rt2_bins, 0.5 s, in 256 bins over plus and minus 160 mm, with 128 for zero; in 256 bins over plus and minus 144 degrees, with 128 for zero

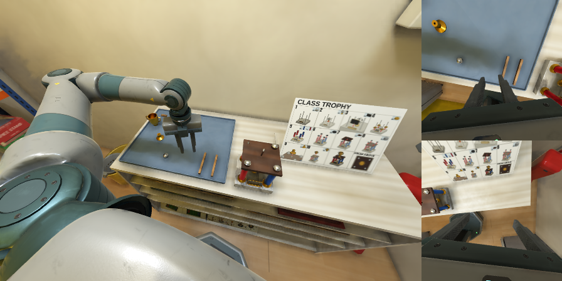R 527 -371 355, 0 0 -100, 0 -100 0, 128. L 404 294 129, 0 0 -100, 58 -81 1, 39. Head 28 49. Camera 124 36 606, 58 31 -75, 47 -88 0

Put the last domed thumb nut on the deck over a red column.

0 128 129 128 128 128 128 0 116 206 95 128 128 155 178 128 128
